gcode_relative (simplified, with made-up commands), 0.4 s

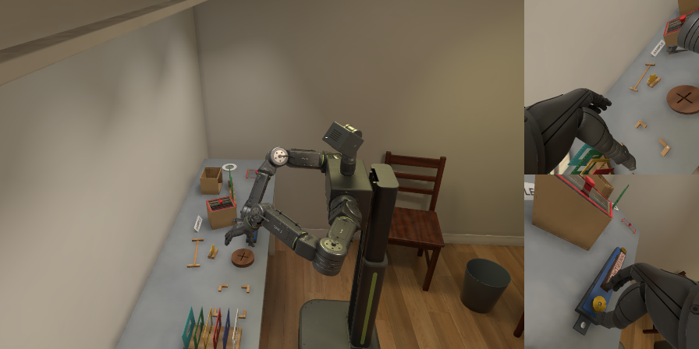R 487 -36 924, 0 0 -100, -1 -100 0, 43, tips 12 13 104, 20 66 106, 6 71 106, -8 34 55, -18 33 49. L 482 291 1128, 0 0 -100, -98 20 0, 81, tips 13 10 103, 18 -89 104, 3 -90 105, -11 -90 102, -24 -88 86. Base. Camera 278 1374 2079, 9 -86 -50, -100 -9 -2

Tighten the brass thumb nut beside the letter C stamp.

T1 G91 G1 X-0.1 Y-53.0 Z41.6 A0.2 B0.0 C16.0 S41.2
T1 M100 (middle) -0.5 -5.2 -0.3
